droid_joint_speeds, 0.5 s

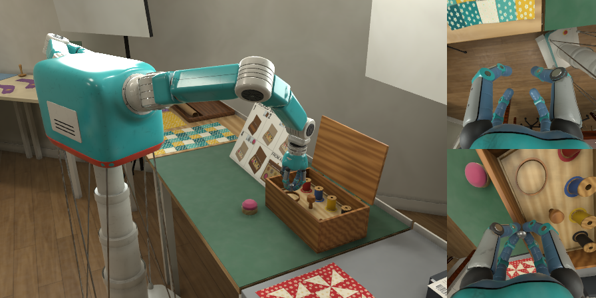R joints 80 95 -119 96 -67 48 -88, 343 -554 151, -2 11 -99, -2 -99 -11, 12, tips 0 -12 123, 12 0 123, 0 14 123, -14 0 123. L joints 66 88 -84 129 -98 67 -18, 336 360 198, 1 -1 -100, 27 -96 1, 45, tips 0 29 123, 29 0 123, 0 -29 123, -30 0 123. Torso joints 561. Base. Camera -691 -1235 825, 66 63 -40, 68 -73 -3

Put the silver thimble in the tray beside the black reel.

[-0.36, -0.20, 0.06, -0.81, 0.56, 0.08, -1.06, 1.00, 0.000, 0.000, 0.000, 0.000, 0.000, 0.000, 0.000, 0.000, 0.000, 0.000, 0.000, 0.000, 0.00, 0.01, 0.00, 0.00, 0.00, 0.00, -0.01, 0.64, 0.000, 0.000, 0.000, 0.000, 0.000, 0.000, 0.000, 0.000, 0.000, 0.000, 0.000, 0.000, -0.001, 0.000, 0.000, 0.000]
